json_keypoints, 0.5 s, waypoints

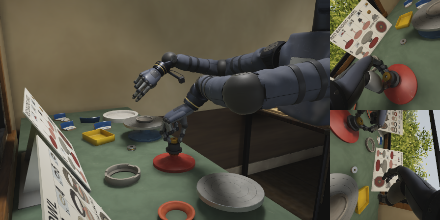R 620 -337 209, 65 -14 -75, 28 96 7, 44, tips 15 17 124, 24 76 125, 6 76 125, -10 41 65, -22 39 59. L 500 -105 98, 0 -1 -100, -99 12 0, 22, tips 14 -27 124, 24 -64 125, 7 -64 125, -10 -43 56, -22 -41 51. Base. Camera 644 800 434, -12 -96 -24, -99 12 0
{"right": {"points": [541.7, -320.5, 298.2, 611.1, -367.2, 206.5, 628.7, -306.3, 210.8], "thumb": [14.8, 17.4, 124.2], "index": [24.3, 75.9, 124.9], "middle": [6.4, 75.9, 125.4], "ring": [-10.0, 40.6, 65.4], "little": [-21.7, 39.4, 59.4]}, "left": {"points": [500.2, -103.6, 217.9, 479.1, -102.3, 98.0, 520.6, -107.2, 97.9], "thumb": [13.8, -27.3, 124.1], "index": [24.4, -64.2, 125.2], "middle": [6.6, -64.0, 125.0], "ring": [-10.1, -43.1, 55.8], "little": [-22.0, -41.5, 50.8]}, "base": [0.0, 0.0, 0.000]}

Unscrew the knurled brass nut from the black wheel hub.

{"right": {"points": [541.5, -321.0, 298.2, 610.9, -367.6, 206.5, 628.6, -306.7, 210.9], "thumb": [14.8, 17.8, 123.7], "index": [24.3, 76.6, 124.9], "middle": [6.4, 75.8, 125.4], "ring": [-10.0, 40.6, 65.2], "little": [-21.4, 39.4, 58.7]}, "left": {"points": [498.5, -105.8, 218.9, 490.0, -115.9, 98.9, 508.0, -96.1, 98.9], "thumb": [18.8, -44.1, 119.1], "index": [22.2, -55.7, 123.0], "middle": [6.3, -56.0, 121.9], "ring": [-10.4, -42.5, 56.0], "little": [-21.7, -41.5, 50.7]}}
